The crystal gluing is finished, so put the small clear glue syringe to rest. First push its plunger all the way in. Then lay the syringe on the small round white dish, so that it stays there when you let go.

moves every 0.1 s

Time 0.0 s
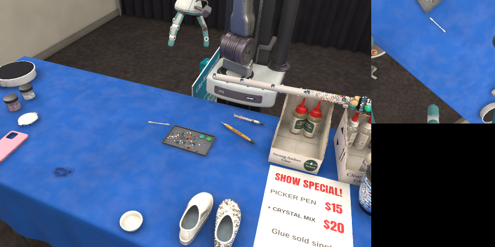C540 R500591461482597481402482502119t500431623i559534623m441534623e549550512

R499500500
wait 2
Re501497501
R499501500
Re501493501
Re501491501
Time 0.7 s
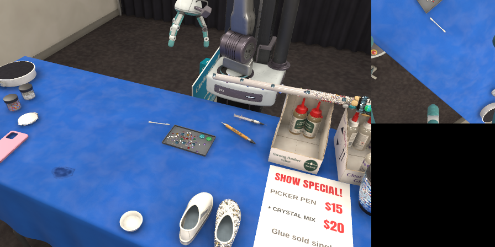C540 R500591460482597481402482502119t500431623i559534623m441534623e549548512

Re502489502
Re501489501
Re501488501
Re501487501
Re501486501
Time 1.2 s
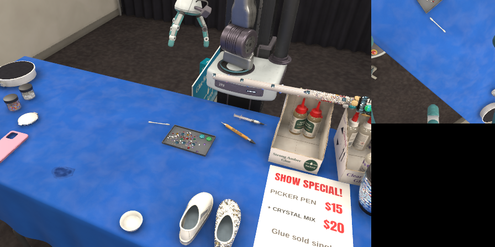C540 R500591461482597481402482502119t500431623i559534623m441534623e550542513

Re501484501
Re501483501
Re500482500
Re500481500
Re499480499
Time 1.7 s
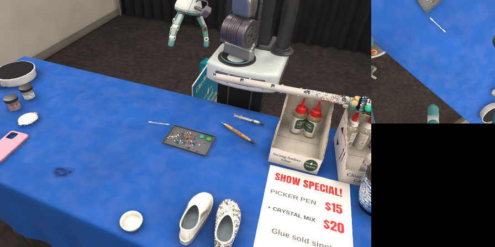C540 R500591461482597481402482502119t500431623i559534623m441534623e550533513

Re499479498
Re498479498
Re497479497
R499501500e497479497
Re496479496
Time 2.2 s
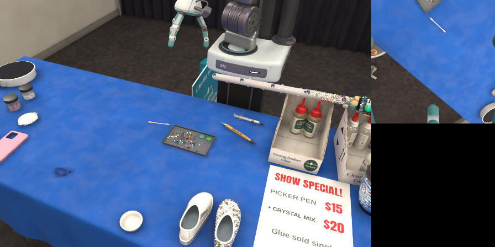C540 R500591461482597481402482502119t500431623i559534623m441534623e549522512

R499500500e496479495
Re495479495
Re494479494
Re494479493
Re493479493
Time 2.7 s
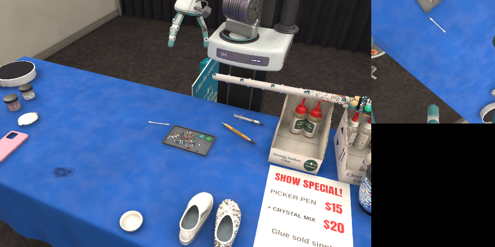C540 R500591461482597481402482502119t500431623i559534623m441534623e546511509

Re492480492
Re492480491
Re491480491
Re490481490
R499499500e490481490
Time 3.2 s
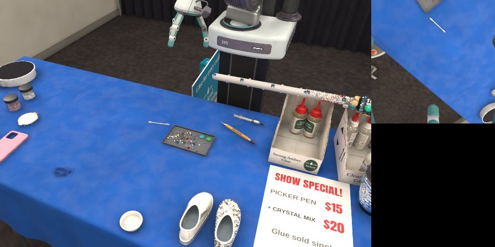C540 R500591461482597481402482502119t500431623i559534623m441534623e541500504

Re489482489
Re489482488
Re488483487
Re487484487
Re487485486
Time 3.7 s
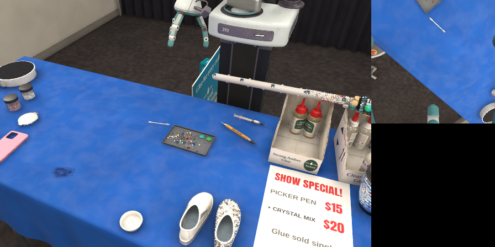C540 R500591461482597481402482502119t500431623i559534623m441534623e535491498

Re487485486
Re486486486
Re486487485
R499499500e487489487
Re490492489
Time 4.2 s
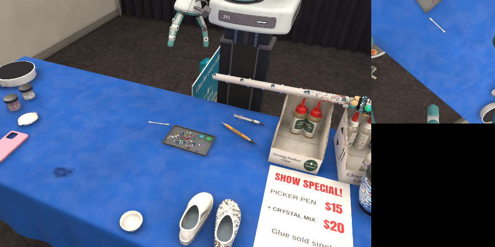C540 R500591460482597481402482502119t500431623i559534623m441534623e528484490

Re491493491
Re492494492
Re493495493
Re494496494
Re495496495
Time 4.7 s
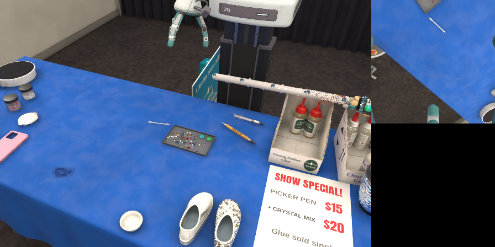C540 R500591460482597481402482502119t500431623i559534623m441534623e523482486

R500499501
Re497497497
hold
hold
hold
hold
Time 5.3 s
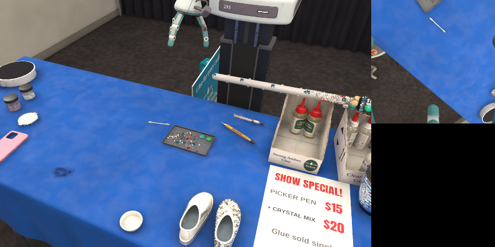C540 R500591461482597481402482502119t500431623i559534623m441534623e522481484

R489507495499499501500t500507500i493496500m507496500
R478515491499498503500t500512500i490494500m510494500
R471524491498498505500t500511500i490494500m510494500
R468530494498498506500t500509499i491495499m509495499
R469535498498498506500t500506500i491495500m509495500
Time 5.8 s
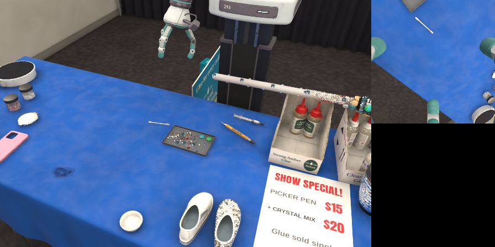C540 R489601457477595479403476500098t500444623i548528623m452528623e512490478

R471538503498499507500t500505500i490494500m510494500
R475540509498499508500t500505500i490494500m510494500
R478541514498499509500t500506500i490494500m510494500
R483541519498498510500t500508500i490494500m510494500
R487541523499498511500t500509500i490494500m510494500
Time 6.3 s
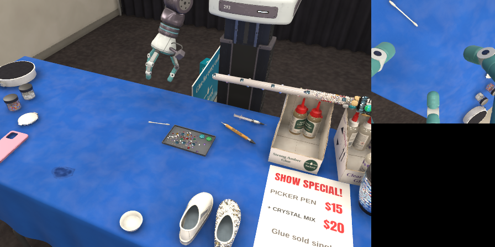C540 R477622461465590475407463498070t500453623i534520623m466520623e495513475

R492540527499498512500t500509500i490494500m510494500
R497538530500498513500t500508500i489494500m511494500
R505535533501497513500t500512500i491495500m509495500
R512532535503496514500t500512500i495497500m505497500
R520528534504495514500t500512500i496498500m504498500
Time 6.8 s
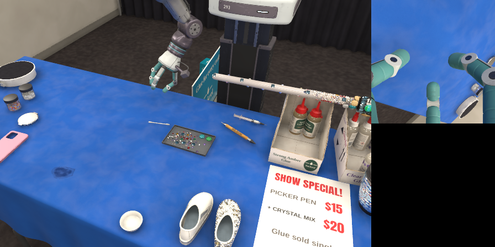C540 R477641476447580473418443493040t500469623i521512623m479512624e483544480

R528523531505494512500t500503499i495497498m505497498
R536516525506493509500t500509497i485492494m514492494
R541511517506491506500t500503499i497498499m503498499
R544508508506488502500t500511497i490494495m510494495
R545505499505486498500t500501502i507504503m493504503
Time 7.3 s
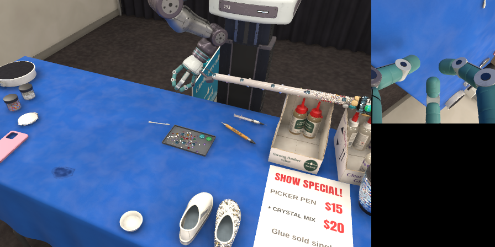C540 R496649488441575472429434474019t500479621i512507621m488507621e488572484

R543503492504485495500
R539503488503484493500
R535504486502484492500
R533503485502484492500
R533503484501484492500
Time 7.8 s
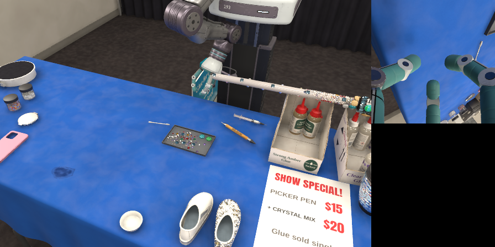C540 R515651483457582462432443453029t500479623i518510623m482511623e502578469

R533503483500484492500
R534502483500484493500
R534502484499483494500
R535501484498483495500
R535501485497483495500
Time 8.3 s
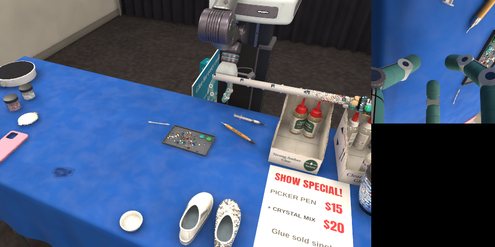C540 R535653473482586452444451433029t500479624i518511623m481511623e526578452

R534500485496484495500
R532500486496485495500
R527500487496488496500
R522500489496490497500
R518500490496492497500
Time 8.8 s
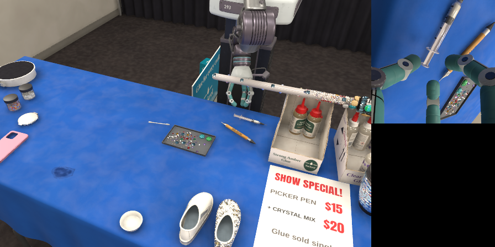C540 R550653466499584445457450425029t500479624i518511623m481511623e550577447

R514500492497494498500
R508500495498496499500
hold
hold
R499500501
R499500500
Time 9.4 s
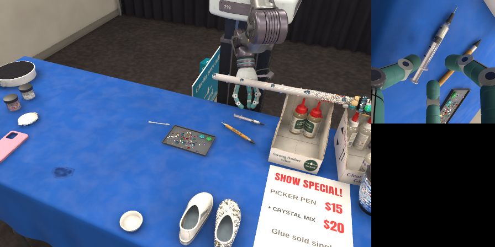C540 R555653463506581442462448423029t500479624i518511623m481511623e556577447

R499501498
R499502497500501499500
R499502496
R499502495
R499502495
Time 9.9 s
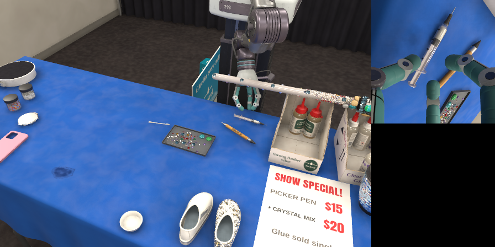C540 R555654462506581442461448424029t500479624i518511623m481511623e556576447

R499502495
R499502496500501500500
R498502496
R499502496
R499502495
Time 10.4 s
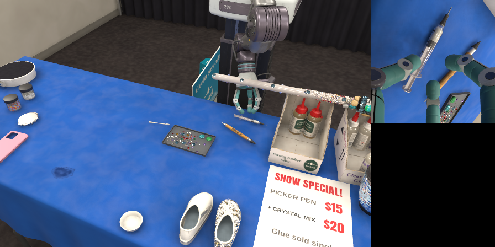C540 R555655459506581442461448424029t500479624i518511623m481511623e556574446

R499503496500501499500
R499503496
R499504497
R499504497
R499504498499500500500
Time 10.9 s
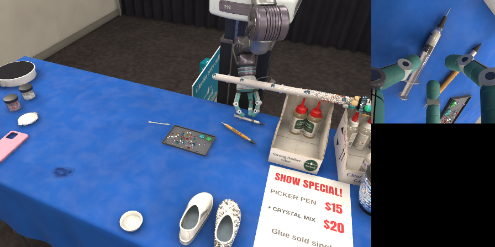C540 R555657457506581442459449424029t500479624i518511623m481511623e556574446

R499505499
R499505501
R499505501
R499505501
R498506500t500499500
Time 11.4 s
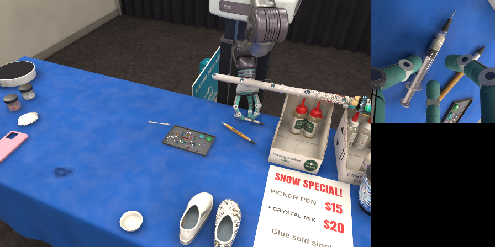C540 R556660457506581441459448425028t500481623i518511623m481511623e556576447

R498498500
Rt500495502
Rt500496501
Rt500499500
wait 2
R499501501500501499500t500505500i496497500m504498500
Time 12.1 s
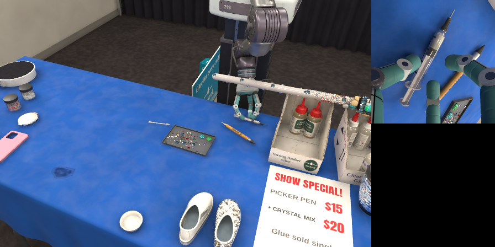C540 R555659457506581441459448425029t500478623i518511623m481511623e555575447

R499502502500502499500
R499502502500501499500i495497500m504497500
R499501502t500505500i495497500m505497500
R499501501t500504500
R498501501t500501500i498499499m502499499
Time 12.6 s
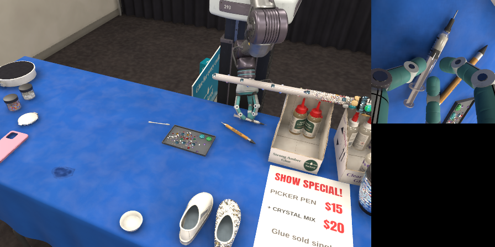C540 R555660457506581441458449425015t500486623i512507623m487507623e556576447

R494500503500502500500t500505498i493496497m507496497
R488500506501505500500t500508496i489494494m511494494
R480500510501508501500t500509496i489493494m511493494
R473500513502510503500
R466500515503512504500i497498499
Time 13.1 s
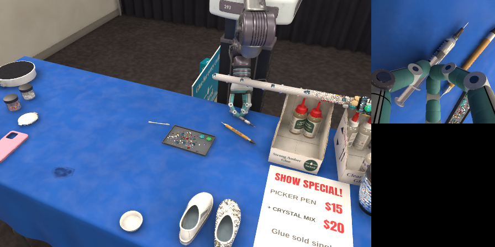C540 R548660461498582443451449429002t500490621i502501618m491505622e547578448

R461500517504514505500i498499499
R460500517504516505500
R463500516503517504500m508495495
R466500514501517502500m508495496
R469500513501518501500t500504498i499500500
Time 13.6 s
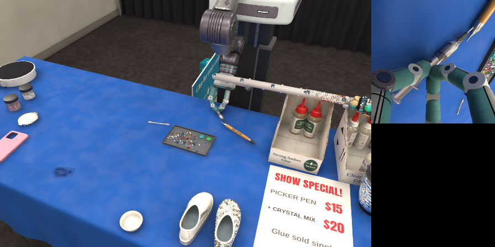C540 R530660469477584451436449442001t500490621i502501618m491505622e522579454

R470500512500518500500m507496496
R470500511500517500500t500503499
R469500511501517499500i501500500m506497496
R468500511502517498500i501501501m506497497
R468500511503517497500t500502499m505497497
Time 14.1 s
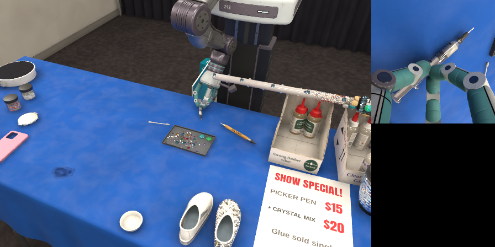C540 R514660474464585462421451464002t500490621i502501618m491505622e504575464

R468500511503516497500i502501501
R470500510502514497500m504498497
R473500509502511498500t500501500m504498498
R477500507501509498500t500502499
R481500506501507499500i501500501m505497497
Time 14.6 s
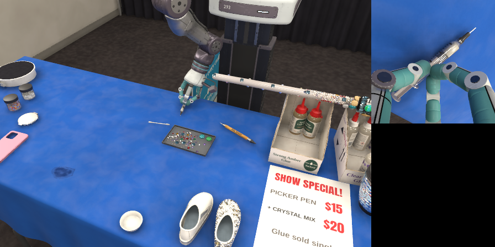C540 R500660479461588473412456482003t500490622i503502619m491505622e491565474

R488500504500504500500t500499500i504502502m501499499
R495499502t500492501i511506503m494503500
R499498501t500487502i516509504m489506501
R500497500501500499500i514508503
R500495498503501493500
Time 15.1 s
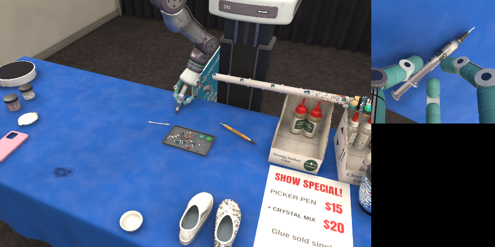C540 R497660480461589475411456485026t500479623i516509622m484510622e489563476

R500492495506501488500
R501493493507501486500
R501496492508501486500
R500499492508502485500
R500501492509502485500
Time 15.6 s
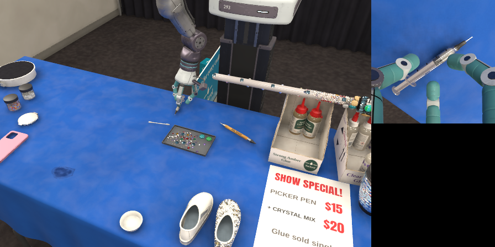C540 R497658476482598488403480484033t500477623i520512623m480511623e489548471

R501502492509502486500
R501502493509502487500
R501501496506501492500
R500500499
hold
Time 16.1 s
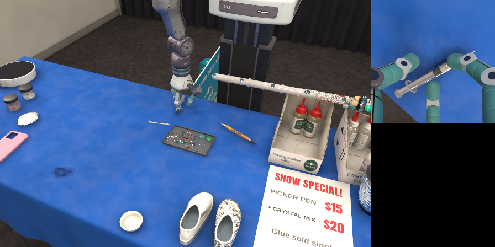C540 R498658474499600500401499485033t500477623i520512623m480511623e490544469

hold
hold
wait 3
R498499501500507500500
R495499500500513500500
R493499499500516500500
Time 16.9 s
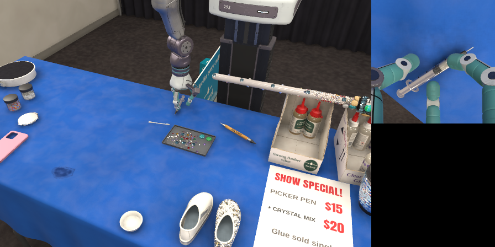C540 R497658474499600500400499491033t500477623i520512623m480511623e490544469

R493499499500517500500
R494499500500517500500
R494499500500516500500
R494501499500514500500
R495504499500512500500
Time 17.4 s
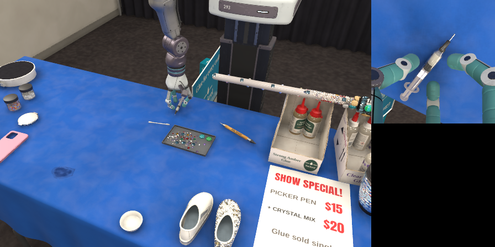C540 R494658473500600500403500523033t500477623i520512623m480511623e489543471

R497506500500507500500
R499508500500503500500
R500508501
R500506501
hold
